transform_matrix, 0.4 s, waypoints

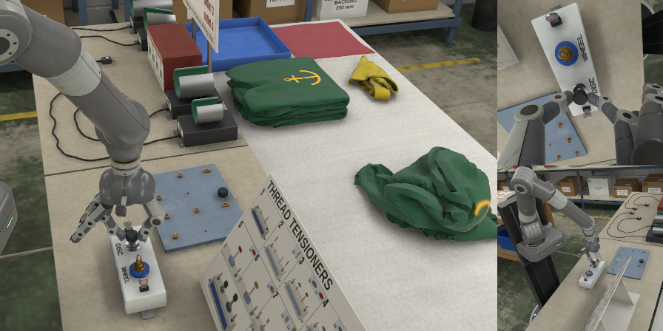R 381 190 959, 0 0 -100, -100 2 0, 22, tips 0 -24 176, 30 114 166, 0 22 178, -30 109 169. Base. Camera 604 -798 1872, 2 81 -59, 100 1 5
matrix: -0.018 -1.000 -0.002 0.381 -1.000 0.018 0.000 0.190 0.000 0.002 -1.000 0.959; gripper: 0.022; thumb: 0.000 -0.024 0.176; index: 0.030 0.114 0.166; middle: 0.000 0.022 0.178; ring: -0.030 0.109 0.169
base: 0.000 0.000 0.000

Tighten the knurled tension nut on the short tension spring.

matrix: -0.781 -0.624 -0.001 0.381 -0.624 0.781 0.002 0.191 -0.001 0.002 -1.000 0.960; gripper: 0.008; thumb: 0.000 -0.020 0.175; index: 0.030 0.110 0.169; middle: 0.000 0.016 0.176; ring: -0.030 0.108 0.170
